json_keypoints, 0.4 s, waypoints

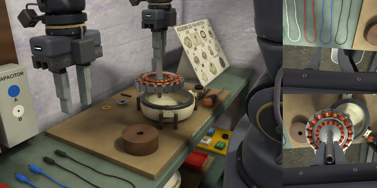R 424 -50 248, 0 1 -100, 0 -100 -1, 16. L 394 299 230, 0 0 -100, 0 -100 0, 34. Base. Camera 60 577 405, 53 -77 -37, -83 -56 -3
{"right": {"points": [424.0, -51.3, 367.5, 424.4, -32.4, 247.7, 424.5, -68.6, 247.4]}, "left": {"points": [394.2, 298.8, 350.3, 393.7, 272.0, 230.3, 393.8, 325.6, 230.2]}, "base": [0.0, 0.0, 0.000]}

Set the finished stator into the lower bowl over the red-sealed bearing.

{"right": {"points": [433.1, -115.4, 359.2, 433.8, -104.8, 239.2, 433.8, -124.8, 239.2]}, "left": {"points": [394.1, 298.6, 350.2, 393.7, 271.7, 230.3, 393.7, 325.3, 230.2]}, "base": [0.1, 0.0, 0.000]}
